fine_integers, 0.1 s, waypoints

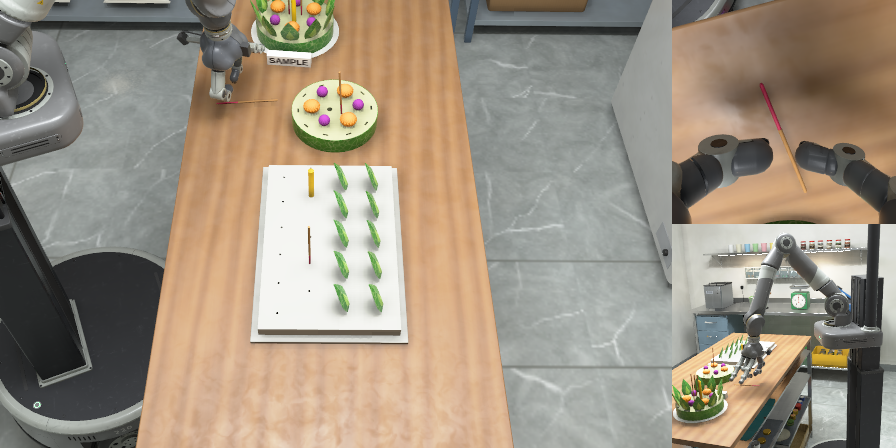R 506 85 55, 9 8 -99, 64 76 12, 16, tips 0 -20 157, 30 123 159, 0 19 160, -30 122 159. Base. Camera 182 -1234 1293, 25 55 -80, 92 -40 1
50648,8508,5472,10608,28895,1657,1558,0,-2036,15742,3034,12285,15871,0,1851,16028,-3034,12233,15917,0,0,0

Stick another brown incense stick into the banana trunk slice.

52305,7971,7140,19810,22997,730,1590,0,-2110,15748,3034,12482,15730,0,1864,16020,-3034,12495,15664,1,-2,-1
